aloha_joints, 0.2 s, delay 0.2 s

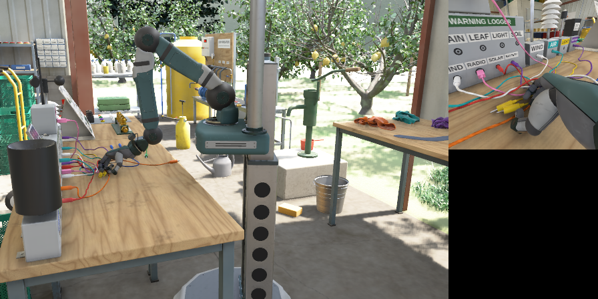R joints -9 46 141 -62 57, 503 105 1, 38 57 -72, 83 -55 0, 14, tips 18 26 107, 17 67 107, 6 44 76. Torso joints 657. Base. Camera 66 1558 482, -1 -97 -25, -100 1 1
[-0.152, 0.806, 2.454, -1.076, 1.003, 0.15, 0.018, 0.026, 0.107, 0.017, 0.067, 0.107, 0.006, 0.044, 0.076, 0.657, 0.000, 0.000, 0.000]

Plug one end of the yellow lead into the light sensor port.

[-0.151, 0.804, 2.453, -1.068, 1.000, 0.13, 0.018, 0.028, 0.107, 0.016, 0.068, 0.107, 0.006, 0.044, 0.076, 0.657, 0.000, 0.000, 0.000]
